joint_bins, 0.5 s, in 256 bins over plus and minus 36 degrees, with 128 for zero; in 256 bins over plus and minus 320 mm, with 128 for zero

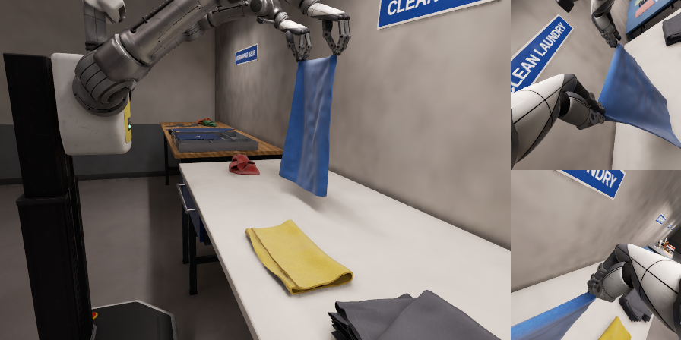R joints 124 51 -97 60 -101 91 -94, 761 -237 1362, 26 0 -97, 55 -82 15, 0, tips 17 41 134, 23 49 134, 5 54 136, -11 52 132. L joints 126 45 -98 73 122 -48 -7, 762 18 1363, 26 0 -97, -55 82 -15, 0, tips 17 -41 135, 26 -54 136, 6 -58 135, -11 -51 131. Torso joints 732. Base. Camera 179 -1115 1227, 33 91 -24, 94 -33 3

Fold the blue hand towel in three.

119 121 127 120 116 108 139 0 128 128 128 128 128 128 128 128 128 128 128 128 119 121 125 120 111 147 125 1 128 128 128 128 128 128 128 128 128 128 128 128 128 128 128 128
